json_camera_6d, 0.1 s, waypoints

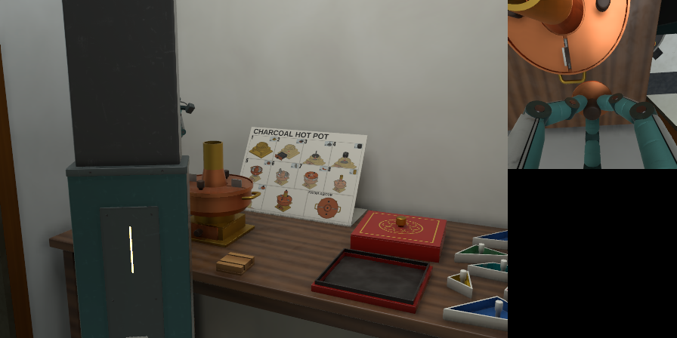R -256 -64 1514, -1 97 23, -87 10 -48, 16, tips 0 -16 152, 14 8 152, -14 8 152. Base. Camera 542, 0 -97 -23
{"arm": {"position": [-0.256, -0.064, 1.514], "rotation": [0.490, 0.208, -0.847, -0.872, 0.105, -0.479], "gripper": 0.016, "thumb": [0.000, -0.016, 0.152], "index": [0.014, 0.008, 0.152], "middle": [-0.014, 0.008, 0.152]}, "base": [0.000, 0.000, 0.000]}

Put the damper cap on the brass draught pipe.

{"arm": {"position": [-0.197, -0.113, 1.499], "rotation": [0.496, 0.201, -0.844, -0.868, 0.112, -0.484], "gripper": 0.001, "thumb": [0.000, -0.002, 0.145], "index": [-0.006, -0.004, 0.140], "middle": [0.005, -0.003, 0.140]}, "base": [0.000, 0.000, 0.000]}
